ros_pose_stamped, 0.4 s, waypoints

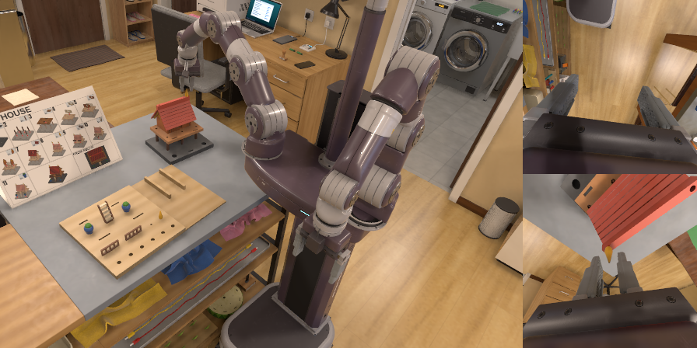R -66 -722 240, -11 -18 -98, 85 -53 0, 26. L 301 203 298, 1 0 -100, 0 100 0, 94. Base. Camera 867 450 1013, -62 -48 -63, -68 73 11
right_pose: {position: {x: -0.0655, y: -0.7215, z: 0.2404}, orientation: {x: 0.871, y: 0.480, z: -0.092, w: 0.052}}
right_gripper: {position: 0.0257}
left_pose: {position: {x: 0.3009, y: 0.2030, z: 0.2983}, orientation: {x: 0.000, y: 1.000, z: -0.002, w: 0.003}}
left_gripper: {position: 0.0940}
base: {forward: 0.0000, left: 0.0000, turn_left: 0.000}

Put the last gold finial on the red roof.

right_pose: {position: {x: -0.0261, y: -0.6850, z: 0.2591}, orientation: {x: 0.887, y: 0.451, z: -0.090, w: 0.047}}
left_pose: {position: {x: 0.3006, y: 0.2032, z: 0.2983}, orientation: {x: 0.000, y: 1.000, z: -0.002, w: 0.003}}
base: {forward: 0.0001, left: 0.0000, turn_left: 0.000}
